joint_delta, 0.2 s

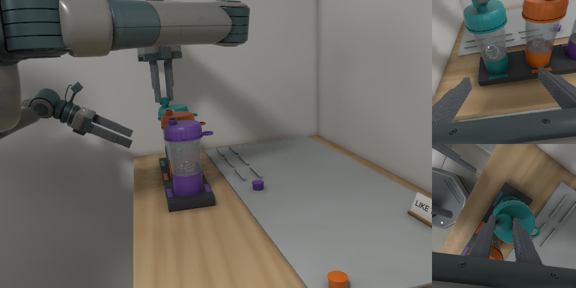R joints 87 39 -79 102 -91 98 8, 612 -201 240, 0 1 -100, 81 -58 0, 31. L joints 39 26 -65 124 29 -54 23, 528 -104 131, 43 -75 -50, -87 -50 0, 128. Torso joints 798. Base. Camera -540 -792 427, 90 34 -26, 33 -94 -7

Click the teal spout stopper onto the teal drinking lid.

R496500498501496496500470 B500500500
